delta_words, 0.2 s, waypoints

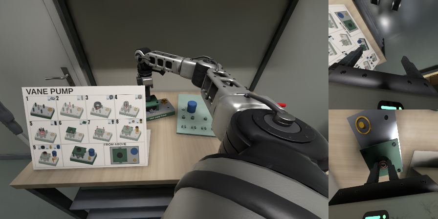R -90 319 559, 1 100 1, 30 0 -95, 23. L -309 150 105, 0 100 0, -61 0 -79, 110. Base. Head -52 36. Camera 438, 0 59 81, 100 0 0

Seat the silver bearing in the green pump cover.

R down 1 open 15 L right 0 B500500500 E500500
